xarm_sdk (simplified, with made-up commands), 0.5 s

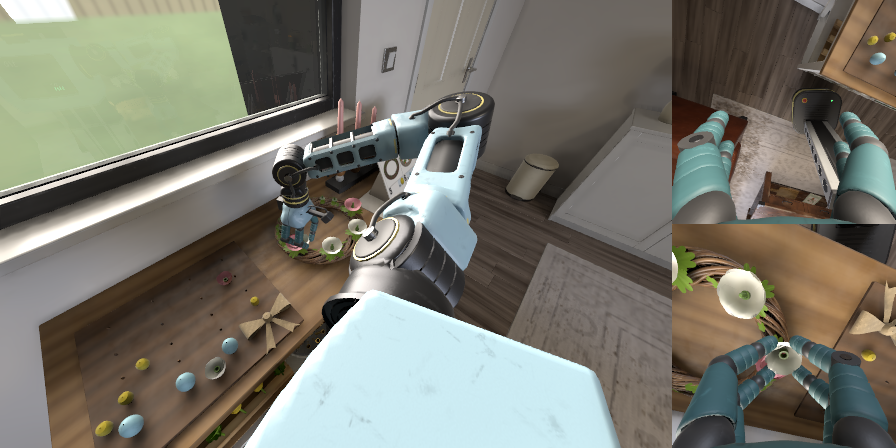R 325 -414 113, 0 0 -100, 3 100 0, 11, tips 19 -14 130, 19 14 131, -19 17 130, -19 -17 130. L 345 306 283, 0 0 -100, 0 -100 0, 112, tips 19 66 131, 19 -66 131, -19 -66 131, -19 66 131. Base. Head -67 45. Camera 84 -75 581, 27 -65 -71, -92 -39 0
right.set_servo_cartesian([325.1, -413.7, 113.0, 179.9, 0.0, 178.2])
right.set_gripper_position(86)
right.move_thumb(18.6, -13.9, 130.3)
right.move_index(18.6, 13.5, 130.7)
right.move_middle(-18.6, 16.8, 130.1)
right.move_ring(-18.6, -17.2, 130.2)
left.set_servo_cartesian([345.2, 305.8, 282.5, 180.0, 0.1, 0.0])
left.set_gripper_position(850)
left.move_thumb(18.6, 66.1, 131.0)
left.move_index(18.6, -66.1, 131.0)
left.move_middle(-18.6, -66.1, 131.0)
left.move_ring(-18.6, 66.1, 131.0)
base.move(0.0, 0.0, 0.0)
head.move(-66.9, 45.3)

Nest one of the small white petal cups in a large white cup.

right.set_servo_cartesian([289.0, -463.5, 113.4, 180.0, 0.1, 178.9])
right.set_gripper_position(0)
right.move_thumb(18.6, -9.4, 128.8)
right.move_index(18.6, 5.0, 127.6)
right.move_middle(-18.6, 9.8, 127.7)
right.move_ring(-18.6, -9.8, 128.2)
left.set_servo_cartesian([345.2, 305.7, 282.6, 180.0, 0.0, 0.1])
base.move(0.0, -0.1, 0.0)
